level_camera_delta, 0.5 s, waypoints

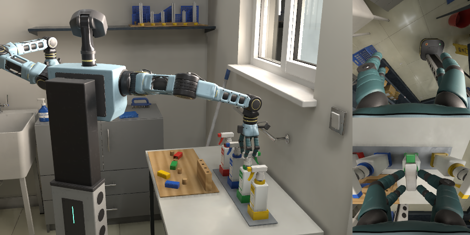R 308 606 1528, -1 100 0, 19 0 -98, 24, tips 18 -20 131, 19 20 131, -19 20 131, -19 -20 130. L -688 404 2080, 0 100 0, 95 0 -31, 112, tips 19 66 131, 19 -66 131, -19 -66 131, -19 66 131. Base. Camera 840, 0 28 96, 100 0 0

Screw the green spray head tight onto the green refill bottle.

R500504500500568500477t500518494i500474489m500474490r500526490 L500500500
